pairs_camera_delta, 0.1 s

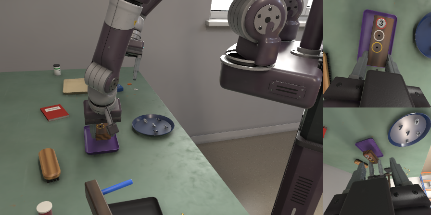R -127 -113 924, -15 98 -11, 98 16 10, 60. L -174 71 796, -16 63 76, 96 -7 26, 43. Camera 484, 6 -90 -44

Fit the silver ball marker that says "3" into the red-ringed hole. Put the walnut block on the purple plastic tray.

R: position x=-2 y=-5 z=+7 rotation rx=+0.4 ry=+0.6 rz=+0.0 | L: position x=-10 y=+15 z=+8 rotation rx=-0.6 ry=-0.3 rz=-0.4 grip=-13
